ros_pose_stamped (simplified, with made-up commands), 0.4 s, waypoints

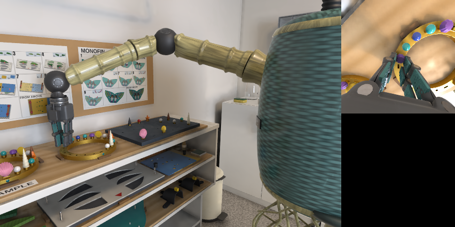R 910 -62 873, 0 0 -100, -100 -9 0, 20. Base. Camera 332 661 1162, 19 -96 -21, -98 -20 0
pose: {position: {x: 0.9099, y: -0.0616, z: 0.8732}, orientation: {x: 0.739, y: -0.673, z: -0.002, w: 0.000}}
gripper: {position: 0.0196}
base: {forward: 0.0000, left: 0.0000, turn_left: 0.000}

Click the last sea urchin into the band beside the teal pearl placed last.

pose: {position: {x: 0.9102, y: -0.0620, z: 0.8625}, orientation: {x: 0.739, y: -0.673, z: -0.002, w: 0.001}}
gripper: {position: 0.0004}
base: {forward: 0.0000, left: 0.0001, turn_left: 0.000}
